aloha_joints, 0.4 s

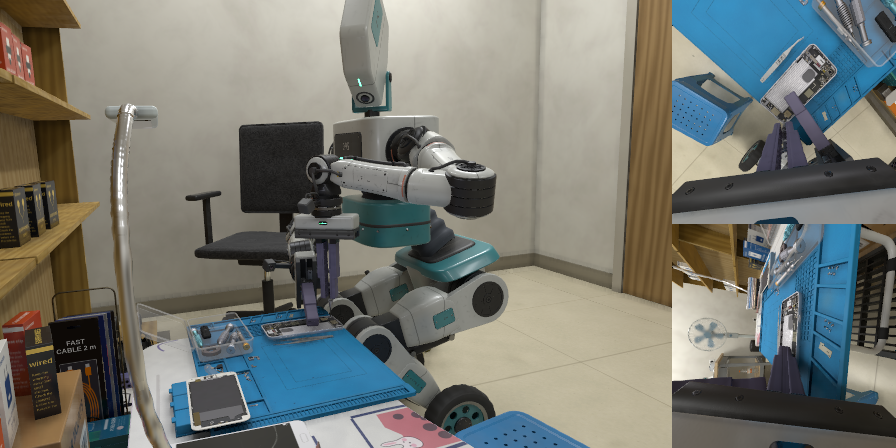R joints 34 -4 -76 82 -141 25 -97, 356 325 18, 18 92 -34, -7 -34 -94, 0. L joints 38 74 -40 135 81 -98 -73, 310 304 65, 0 0 -100, 80 -60 0, 9. Torso joints 19. Camera 631 1286 373, -32 -93 -16, -94 33 -3
[0.666, 1.294, -0.706, 2.357, 1.406, -1.709, -1.268, 0.07, 0.599, -0.066, -1.323, 1.436, -2.462, 0.435, -1.690, 0.00, 0.019]

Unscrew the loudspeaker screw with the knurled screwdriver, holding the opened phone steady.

[0.667, 1.302, -0.721, 2.356, 1.401, -1.689, -0.995, 0.00, 0.600, -0.067, -1.326, 1.430, -2.460, 0.435, -1.691, 0.00, 0.020]
